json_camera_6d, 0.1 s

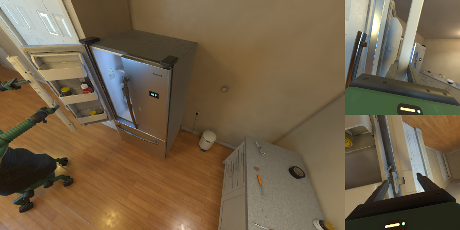R -1231 -81 1175, -37 -43 82, -93 21 -30, 92. L -1251 -300 1004, 93 -32 19, 36 70 -62, 30. Base. Camera 2131, 8 -68 -72
{"right": {"position": [-1.231, -0.081, 1.175], "rotation": [0.043, 0.877, 0.479, -0.929, 0.211, -0.303], "gripper": 0.092}, "left": {"position": [-1.251, -0.300, 1.004], "rotation": [-0.067, -0.645, -0.762, 0.362, 0.696, -0.621], "gripper": 0.030}, "base": [0.000, 0.000, 0.000]}

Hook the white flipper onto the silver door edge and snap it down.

{"right": {"position": [-1.231, -0.047, 1.174], "rotation": [0.047, 0.907, 0.419, -0.941, 0.181, -0.287], "gripper": 0.092}, "left": {"position": [-1.251, -0.301, 0.997], "rotation": [-0.081, -0.634, -0.769, 0.366, 0.699, -0.615], "gripper": 0.000}, "base": [0.000, 0.000, 0.000]}
